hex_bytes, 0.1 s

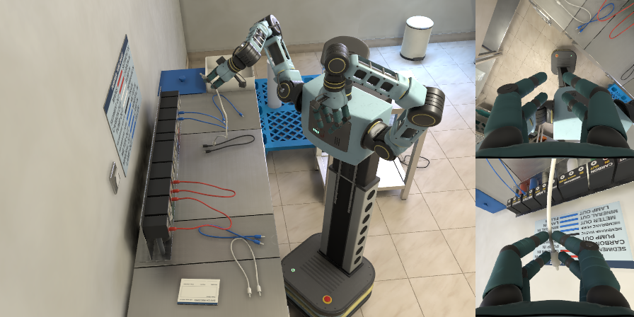R -157 915 1479, -70 66 29, -38 1 -93, 3, tips 18 -16 130, 19 3 130, -19 12 130, -19 -13 130. L 234 825 1062, 0 100 0, -65 0 76, 22, tips 19 19 131, 19 -19 131, -19 -19 131, -19 19 132. Base. Camera 2325, -4 67 75, 100 6 0

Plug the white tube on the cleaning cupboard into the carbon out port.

7E98127E4800800800FFF8008008008008008008008008008008008007FF7FA800800800800CD9800800800800800800800800800800800800800800800
